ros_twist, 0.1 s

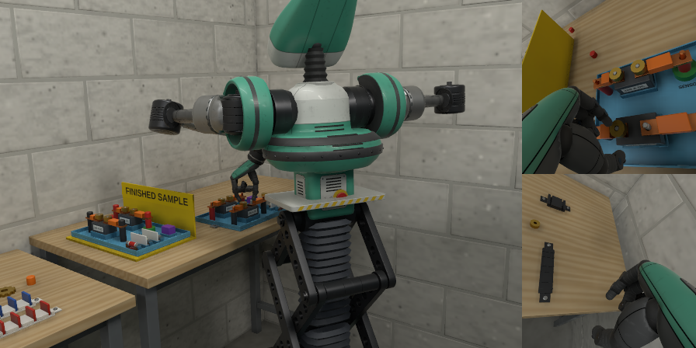R 436 -304 191, 0 0 -100, 100 -1 0, 24, tips 15 20 124, 15 74 126, 7 44 74, -10 40 66, -22 39 59. L 322 104 92, -6 -10 -99, -58 -81 11, 22, tips 15 -21 124, 15 -73 125, 7 -43 74, -10 -40 66, -21 -39 60. Base. Camera -1193 642 502, 91 -36 -20, -37 -93 -3

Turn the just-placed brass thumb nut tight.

right_twist: {linear: {x: 0.000, y: 0.000, z: 0.000}, angular: {x: 0.00, y: 0.00, z: 0.00}}
right_gripper: {position: 0.024}
right_thumb: {thumb_x: 0.000, thumb_y: 0.000, thumb_z: 0.000}
right_index: {index_x: 0.000, index_y: 0.000, index_z: 0.000}
right_middle: {middle_x: 0.000, middle_y: 0.000, middle_z: 0.000}
right_ring: {ring_x: 0.000, ring_y: 0.000, ring_z: 0.000}
right_little: {little_x: 0.000, little_y: 0.000, little_z: 0.000}
left_twist: {linear: {x: 0.005, y: -0.019, z: -0.015}, angular: {x: -0.01, y: -0.01, z: 1.19}}
left_gripper: {position: 0.021}
left_thumb: {thumb_x: 0.000, thumb_y: 0.000, thumb_z: 0.000}
left_index: {index_x: 0.000, index_y: 0.000, index_z: 0.000}
left_middle: {middle_x: 0.000, middle_y: 0.000, middle_z: 0.000}
left_ring: {ring_x: 0.000, ring_y: 0.000, ring_z: 0.000}
left_little: {little_x: 0.000, little_y: 0.000, little_z: 0.000}
cmd_vel: {linear: {x: 0.000, y: 0.000}, angular: {z: 0.00}}
